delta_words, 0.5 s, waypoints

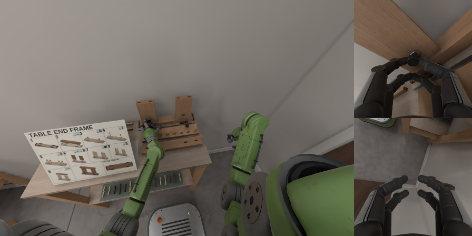R 349 638 358, 7 99 16, -42 -11 90, 20, tips 19 -18 147, 18 18 146, -18 18 147, -18 -18 147. L -198 622 492, -37 18 91, 61 79 9, 18, tips 18 17 146, 18 -18 146, -18 -6 142, -18 4 142. Base. Camera 1552, 0 75 66, 100 0 0

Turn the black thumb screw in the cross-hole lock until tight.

R right 0 close 1i500500500m500500500r500500500 L left 3 up 12 tipnear 7 tipleft 43 close 15t500477489i500533483m500520488r500480488 B500500500
